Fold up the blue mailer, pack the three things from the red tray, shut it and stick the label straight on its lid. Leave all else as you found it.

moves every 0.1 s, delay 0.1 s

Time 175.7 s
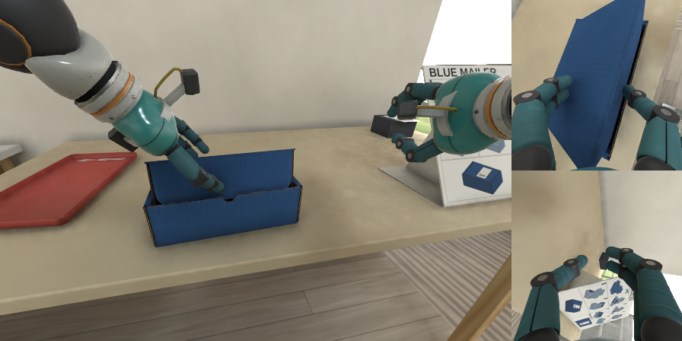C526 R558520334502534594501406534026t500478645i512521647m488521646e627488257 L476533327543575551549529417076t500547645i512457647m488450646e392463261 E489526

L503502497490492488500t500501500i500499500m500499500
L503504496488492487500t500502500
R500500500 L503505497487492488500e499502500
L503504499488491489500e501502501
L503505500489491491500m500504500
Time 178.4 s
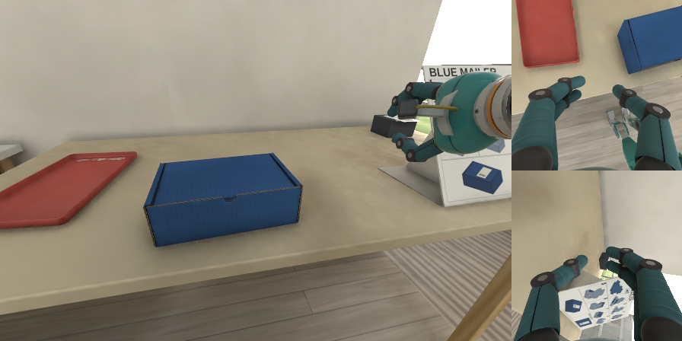C526 R558520334502534594501406534026t500478645i512521647m488521646e627488257 L422510299504588547600499493039t500531645i512477647m488471647e368443220 E489526

Lt500495500i500506500m500505500
Lt500495500i500506500m500505500 E499500
Lt500495500i500506500m500505500 E486502
Lt500495500i500506500m500505500 E459505
Lt500495500i500506500m500505500 E426508
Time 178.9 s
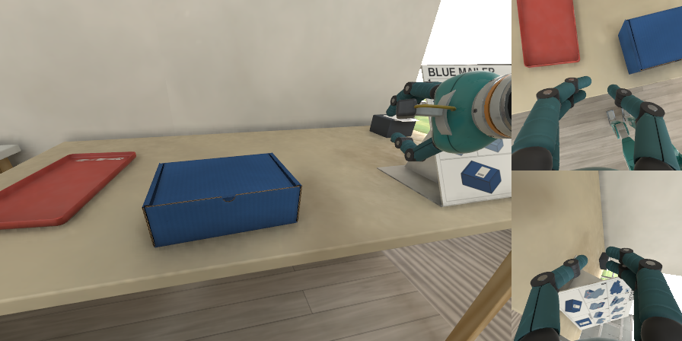C526 R555519336499534594500406534026t500478645i512521647m488521646e626488261 L420509297502588547600500495024t500523645i512486647m488478647e368442217 E487526

Lt500495500i500506500m500505500 E400511
Lt500495500i500506500m500505500 E391512
Lt500495500i500506500m500505500 E403511
Lt500495500m500505500 E433508
Lt500495500m500505500
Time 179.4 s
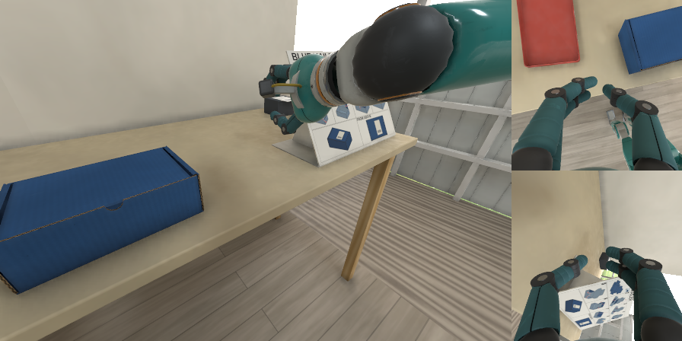C529 R495518351455534582484406530026t500478645i512521647m488521646e593487319 L396508252480588543590500544009t500516645i512494647m488485647e388441157 E459529

Lt500495500m500505500
Lt500495500m500506500
Lt500495500m500506500
Lt500495500m500506500
Lt500498499i500502499m500502499
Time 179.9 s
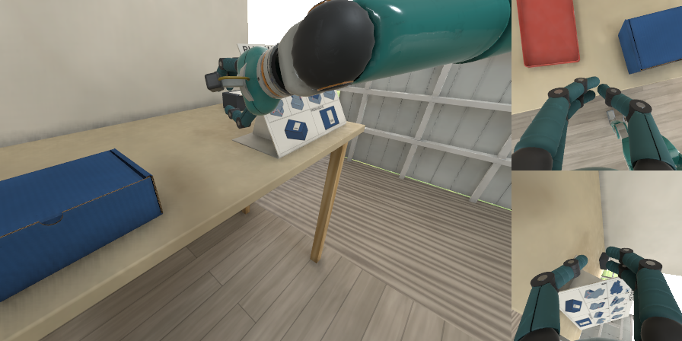C530 R485518350448534578481406528026t500478645i512521647m488521646e585486327 L394508244476588541586500551000t500508645i512496647m488493647e394441148 E454530

Lt500497498i500503498m500503498
Lt500494497i500506497m500505497
Lt500489495i500508496m500508497 B500498500
Lt500493497i500506497m500505498 B500496500
Lt500499500i500501499m500500501 B500494500
Li500501500 B499493500
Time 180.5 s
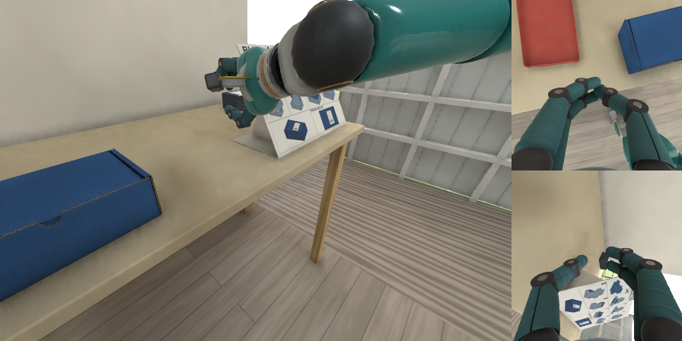C530 R485518350448534578481406528026t500478645i512521647m488521646e586486327 L394508243476588541586500551000t500505644i512498646m488497645e394441148 E454530

B499491500
Lm500501499 B499489500
L500500500i500502499m500501499 B499487499
B498486499
B498484500
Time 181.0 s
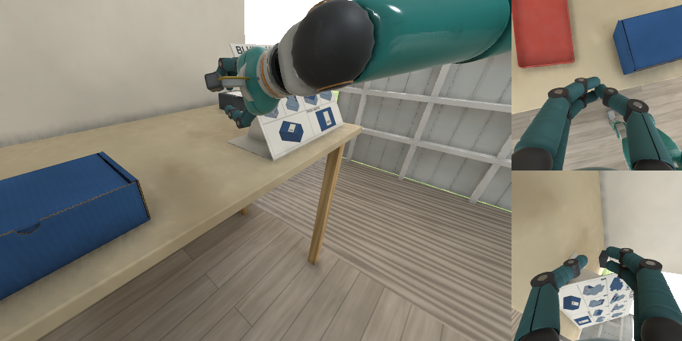C530 R485518350448534578481406528026t500478645i512521647m488521646e586486327 L394508243476588541586500551000t500506645i512497646m488496646e395441148 E454530

B498482500
B499480500
B498479500
B498478500
B498476499
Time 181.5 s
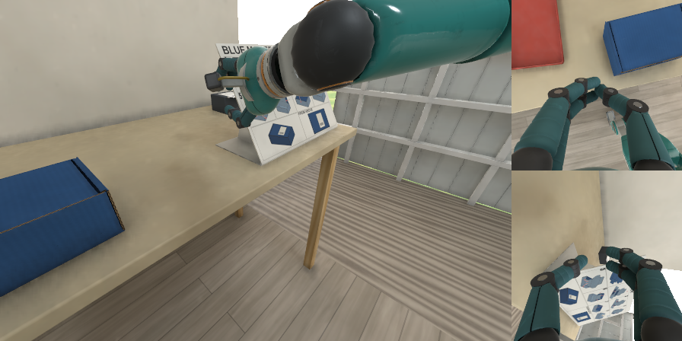C530 R485518350448534578481406529026t500478645i512521647m488521646e586486327 L394508243476588541586500551000t500506645i512497646m488496646e395441149 E454530

B498474499
B497473499
B497472500
B497471500
B497470499
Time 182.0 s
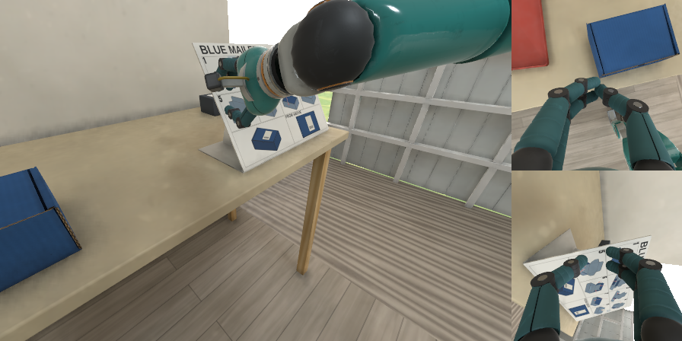C530 R485518350448534578481406528026t500478645i512521647m488521646e587486328 L394508243476588541586500551000t500506645i512497646m488496646e395441149 E454530

B497468499
B497467499
B497466500
B497465500
R500500500 B497464499
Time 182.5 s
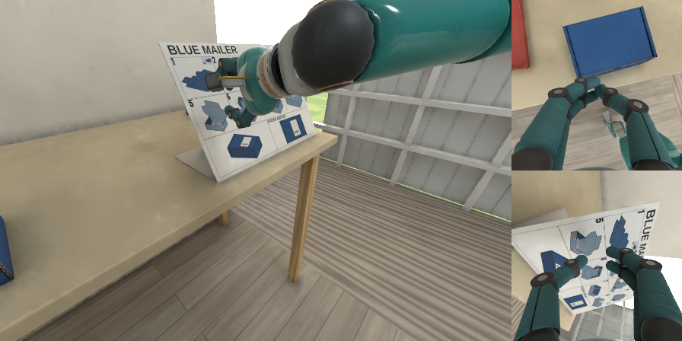C530 R485518350448534578481406528026t500478645i512521647m488521646e587486328 L394508243476588541586500551000t500506645i512497646m488496646e396441149 E454530

B496463499
B496462499
B496462500
B496461499
B496460499
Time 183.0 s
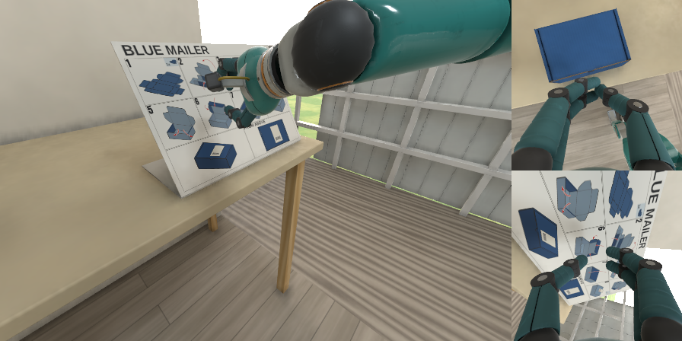C530 R485518350448534578481406528026t500478645i512521647m488521646e587486328 L394508243476588541586500551000t500506645i512497646m488496646e396441149 E454530

B497460499
B497460500
B496459500
B496459499
B496459499
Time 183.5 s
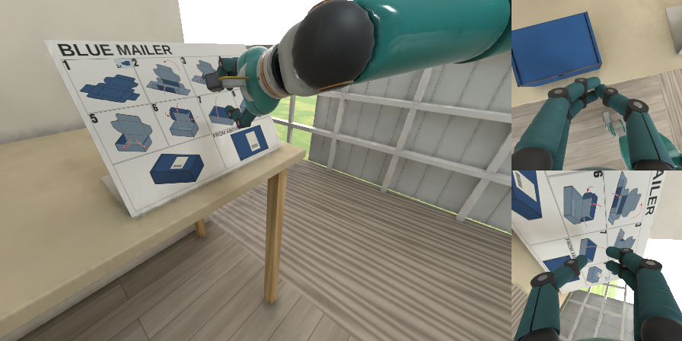C530 R485518350448534578481406528026t500478645i512521647m488521646e587486328 L394508243476588541586500551000t500506645i512497646m488496646e396441150 E454530

B496459499
B496459499
B496459499
B496459500
B496459500
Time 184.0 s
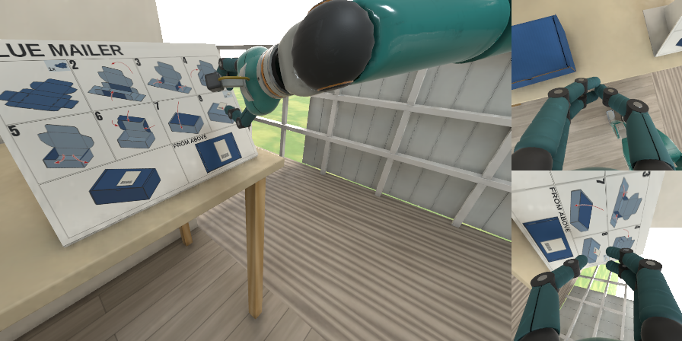C530 R485518350448534578481406528026t500478645i512521647m488521646e587486328 L394508243476588541586500551000t500506645i512497646m488496646e396441149 E454530

B496460499
B496460499
B496461499
B497461499
B497462499
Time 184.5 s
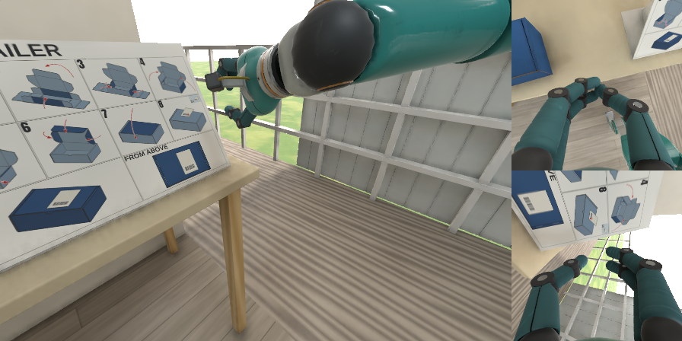C530 R485518350448534578481406528026t500478645i512521647m488521646e587486328 L394508243476588541586500551000t500506645i512497646m488496646e396441149 E454530

B496462500
B496463500
B497464499
B497465499
B497466499
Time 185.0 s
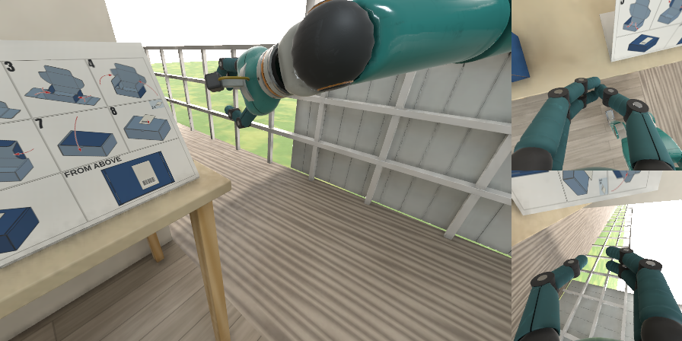C530 R485518350448534578481406528026t500478645i512521647m488521646e587486328 L394508243476588541586500551000t500506645i512497646m488496646e395441149 E454530

B497467500
B497468500
B497469499
B497471499
B497472499
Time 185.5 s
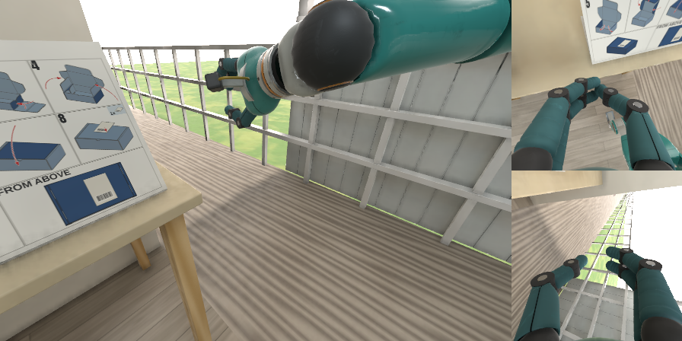C530 R485518350448534578481406529026t500478645i512521647m488521646e586486328 L394508243476588541586500551000t500506645i512497646m488496646e395441149 E454530

B497473500
B498475500
B498476500
B498478499
B498479499
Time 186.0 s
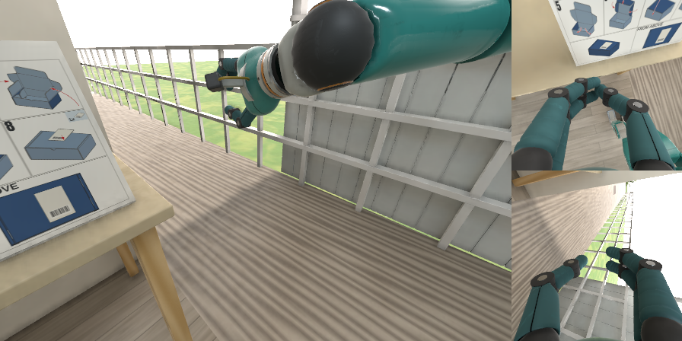C530 R485518350448534578481406529026t500478645i512521647m488521646e586486327 L394508243476588541586500551000t500506645i512497646m488496646e395441149 E454530

B498481500
B498482500
B498484500
B499486500
B499488500
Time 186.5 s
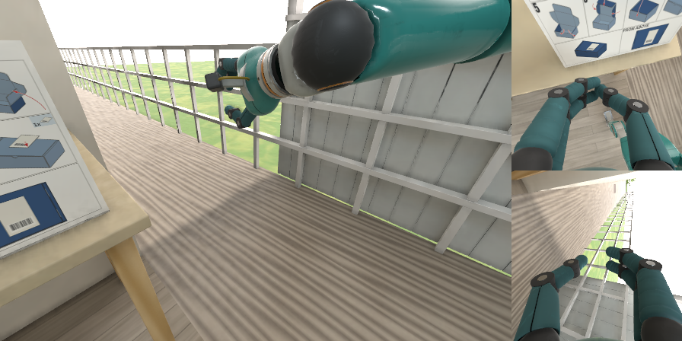C530 R485518350448534578481406529026t500478645i512521647m488521646e586486327 L394508243476588541586500551000t500506645i512497646m488496646e394441148 E454530

B499489499
B499491499
B499493500
B500494500
B500496500
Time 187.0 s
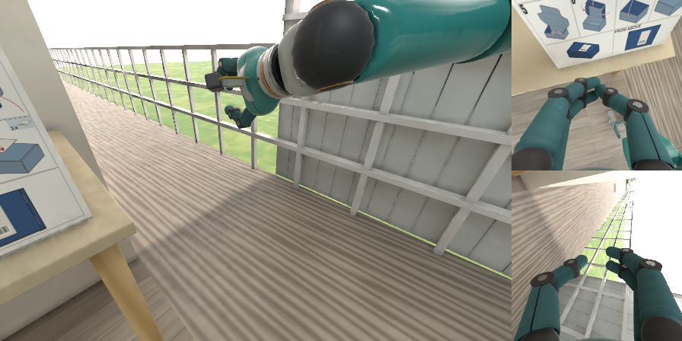C530 R485518350448534578481406528026t500478645i512521647m488521646e585486327 L394508243476588541586500551000t500506645i512497646m488496646e394441148 E454530

hold
B500499501
B500498502
B501495505
B502493507
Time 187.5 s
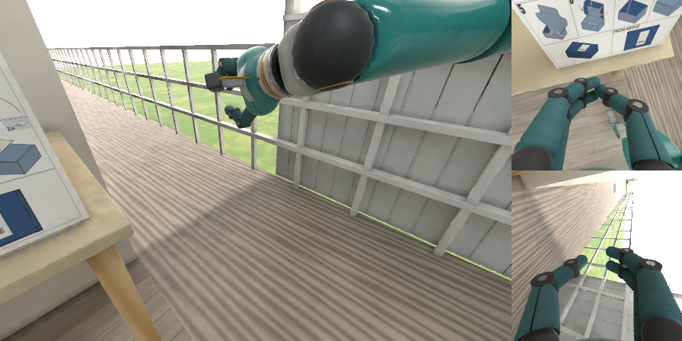C530 R485518350448534578481406528026t500478645i512521647m488521646e585486328 L394508243476588541586500551000t500506645i512497646m488496646e395441148 E454530

B502490509
B503488511
B503486514
B504484516
B505482518
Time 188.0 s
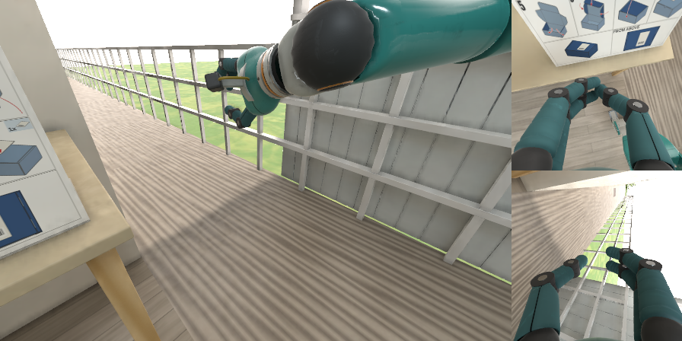C530 R485518350448534578481406528026t500478645i512521647m488521646e585486328 L394508243476588541586500551000t500506645i512497646m488496646e395441148 E454530

B505480520
B505478521
B506476523
B507475526
B507473528
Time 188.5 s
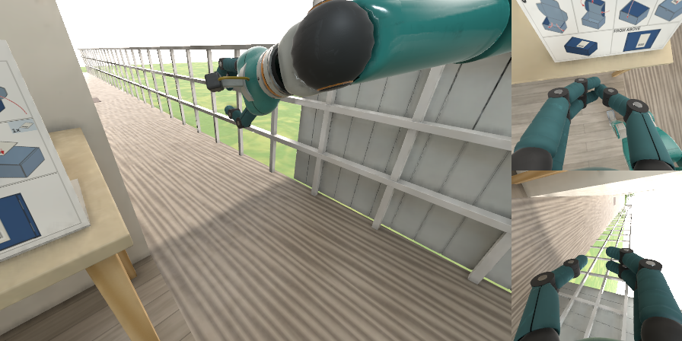C530 R485518350448534578481406528026t500478645i512521647m488521646e585486329 L394508243476588541586500551000t500506645i512497646m488496646e395441148 E454530

B507471529
B508469530
B508468531
B509467533
B509465535
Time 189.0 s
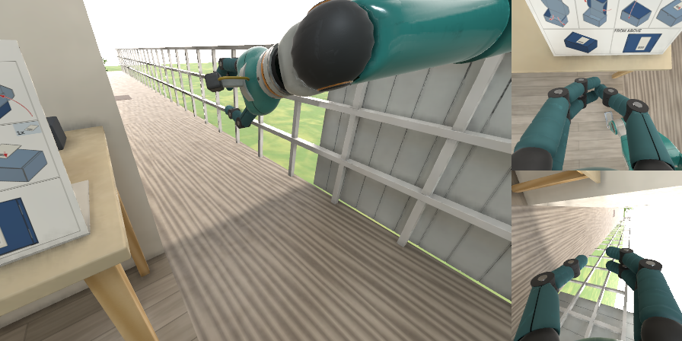C530 R485518350448534578481406528026t500478645i512521647m488521646e585486329 L394508243476588541586500551000t500506645i512497646m488496646e396441148 E454530

B510464536
B510463537
B510463537
B510462538
B510461539
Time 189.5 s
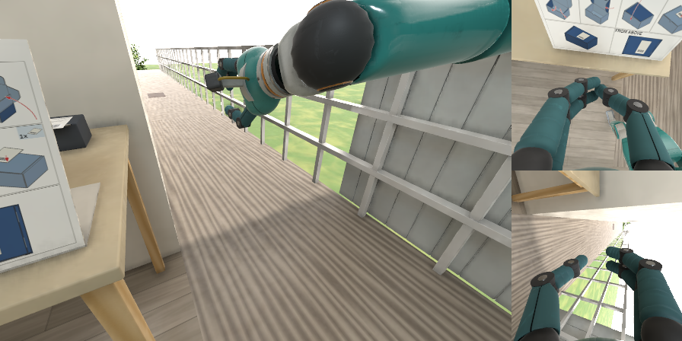C530 R485518350448534578481406528026t500478645i512521647m488521646e585486330 L394508243476588541586500551000t500506645i512497646m488496646e396441148 E454530

B511460540
B511460540
B511460540
B511460540
B511460540
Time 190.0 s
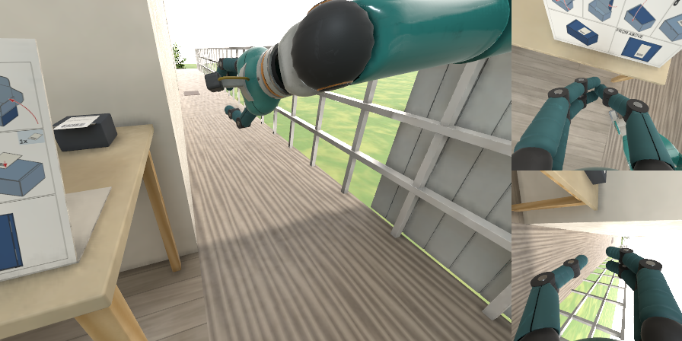C530 R485518350448534578481406528026t500478645i512521647m488521646e585486330 L394508243476588541586500551000t500506645i512497646m488496646e396441148 E454530

B510460540
B510460540
B510461539
B511461539
B511461538
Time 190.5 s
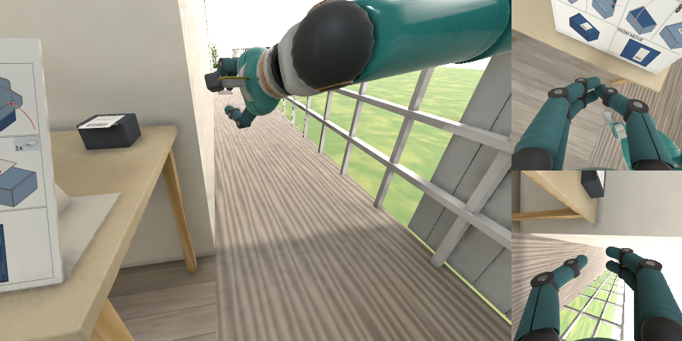C530 R485518350448534578481406528026t500478645i512521647m488521646e584486330 L394508243476588541586500551000t500506645i512497646m488496646e396441148 E454530

B510462537
B509463536
B509464536
B509466535
B509467533
